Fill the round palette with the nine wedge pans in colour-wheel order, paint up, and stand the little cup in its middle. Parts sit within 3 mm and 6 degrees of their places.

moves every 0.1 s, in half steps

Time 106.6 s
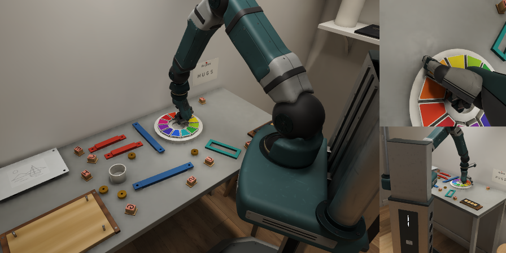C536 R486665484449580532567560458000t590568580i522542561m505541564e523534435

Rt504496500
Rt501499500
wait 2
R500466500t491484518i498498538m500502535
R500432500t474466534i499540562m499543561
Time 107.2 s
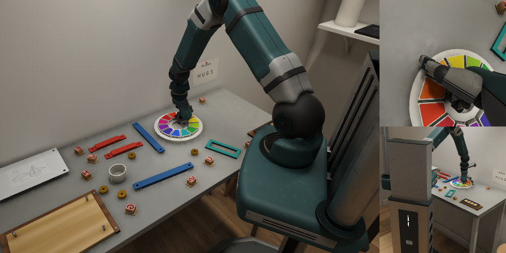C536 R486663485449580532567561458000t591563583i522538567m506538570e524533434

R496410495501494502500t449449541i499564556m498554555
R490414488503486503500t433456529i500549528m499550527
R477432480510470505500t449470513i500520503
R467456466516454510500t471483501i500502500
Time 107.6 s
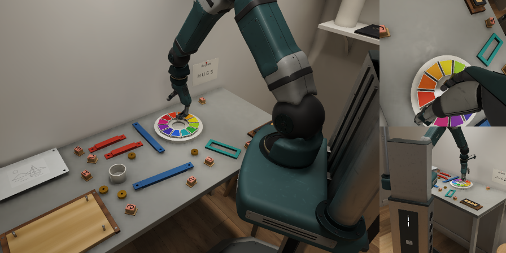C536 R485647483446578531569562463062t534513625i521591625m504589625e529522425

R456476453523438512500t489491498
R449488443527430513500
R446494433531424511500
R446496427533424511500
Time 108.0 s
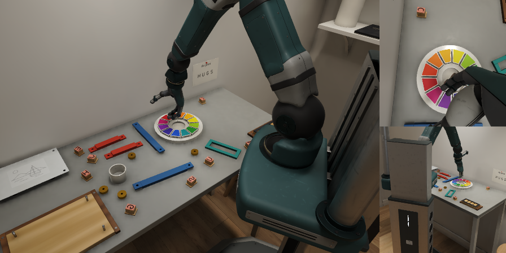C536 R473642471428568511569571514076t516501624i521593625m504592625e529517417

R446498420535424510500
R447498416536424508500
R447500410538424507500
R447500403540424508500
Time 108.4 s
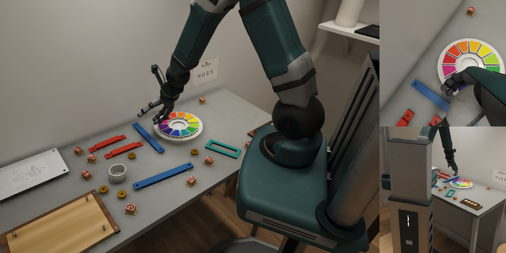C536 R463641453424564487543564564076t515501624i521593625m504592625e527515410

R448502399542424508500
R450504392544424507500
R452508387547424509500
R455510382547426510500
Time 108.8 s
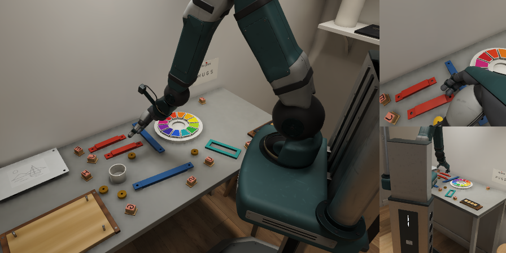C536 R453642431434568469496539592076t515501624i521593625m504592625e521516404

R459510387545432511500
R465510394541440510500
R474512410534452508500
R480514429526462509500
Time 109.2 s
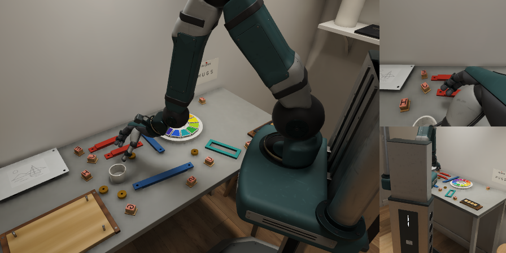C536 R447644411444574464455510589076t515501624i521593625m504592625e513520398

R485512450516476505500
R491510469509486503500
R495504485
R500502492501498502500
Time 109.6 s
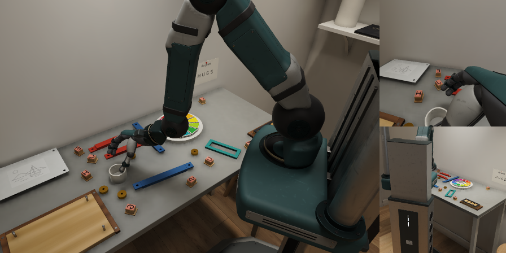C536 R445646404446576464444500583076t515501624i521593625m504592625e509522396

hold
R500500500500500500500
R500502500t500503500i500497500
R501512502t500507501i500494501m500498500
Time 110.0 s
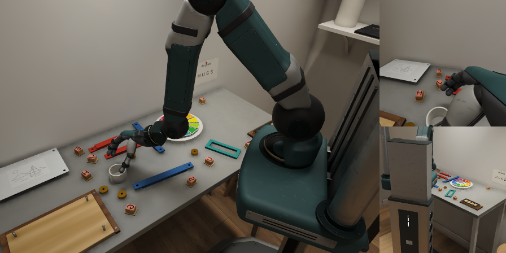C536 R445647404446576464444500583076t515502624i521592625m504592625e509523396

R501526502t500502500i500498500m500499500
R501534502t500501500i500499500m500498500
R500536500
R500532500
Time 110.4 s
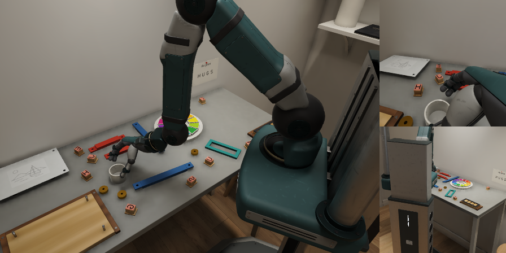C536 R445654404446576464444500583070t515505624i521589625m504590625e504528397

R500526500m500499500
R501518502
R501514502
R500508500
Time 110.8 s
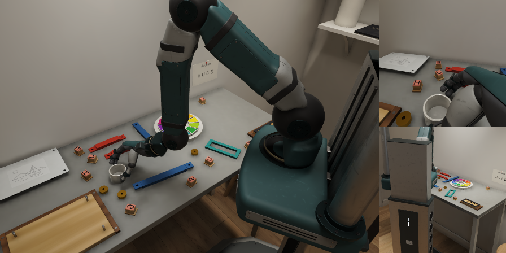C536 R445657404446576464444500583070t515505624i521589625m504589625e500532398

R500506500
hold
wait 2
Rt500506500i500494500m500495500
hold
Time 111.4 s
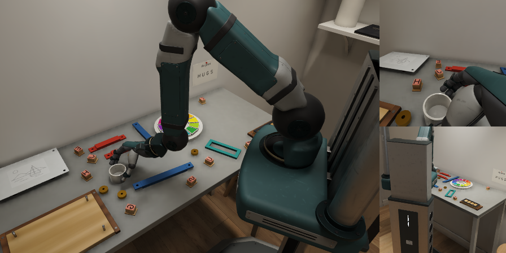C536 R445658404446576464444500583069t515505624i521589625m504589625e500532398

Ri500494500m500495500
Rt500505500i500494500m500495500
Rt500504500i500495500m500495500
Rt500504500i500495500m500495500
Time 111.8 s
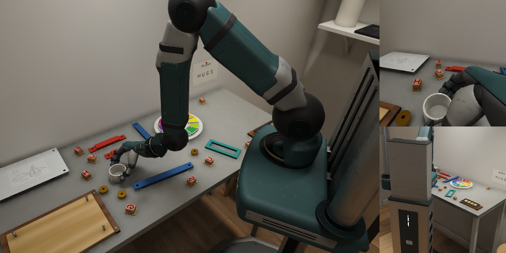C536 R445658404446576464444500583053t516512624i521580625m504582625e500532398

Rt499504500i500495500m500495500
Rt500499500i500500501m500495500
Ri500501500m500495500
Rt500504500i500498500m499500500
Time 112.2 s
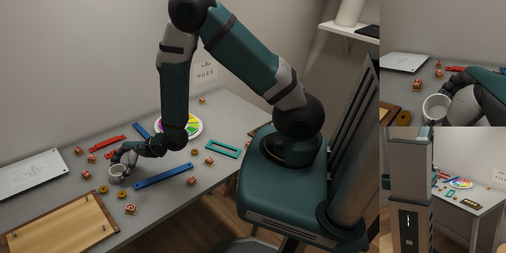C536 R445658404446576464444500583051t515512624i521579626m504577625e500532398

Rt500511499i500494499m500499499
Rt500516498i500491499m500498499
R500490500m500496499
R500470500t501514498i500490498m500495499
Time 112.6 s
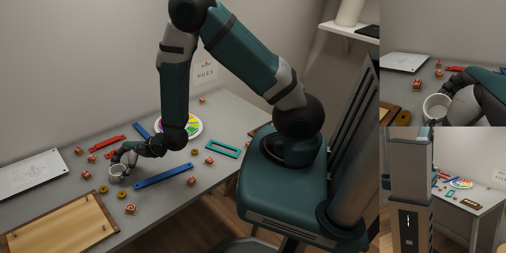C536 R445657404446576464444500583048t515515624i521578625m504578625e500532398

R504454505i500490499
R506446513500502500500
R515454527500508500500m500495499
R525468547500512500500
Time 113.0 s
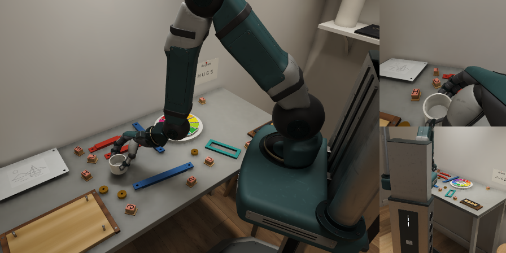C536 R446649406446576465445500584047t515515624i522577626m504578625e509523397

R537484566500518500500
R546494582500522500500
R553498590500526500500
R557500595500528500500
